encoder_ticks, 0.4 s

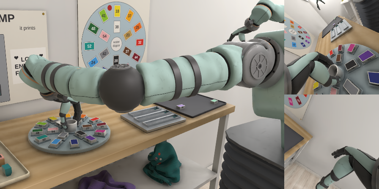R joints 85 91 -52 124 -130 90 -148, 505 -268 1010, 0 0 -100, 100 0 0, 81, tips 13 -10 103, 18 89 104, 3 90 105. L joints 7 84 4 76 149 -93 -50, 424 537 837, -1 -2 -100, -50 87 -1, 31, tips 13 -17 104, 18 -61 105, 4 -61 105. Torso joints 165. Base. Camera -345 805 1199, 79 -53 -31, -55 -84 5
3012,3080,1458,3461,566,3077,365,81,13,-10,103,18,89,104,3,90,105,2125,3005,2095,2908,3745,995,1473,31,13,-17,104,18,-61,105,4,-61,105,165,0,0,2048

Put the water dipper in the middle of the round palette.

3012,3080,1458,3461,567,3077,364,81,13,-10,103,18,89,104,3,90,105,2126,3004,2095,2908,3744,996,1473,37,13,-13,104,18,-63,106,3,-63,106,165,0,0,2048
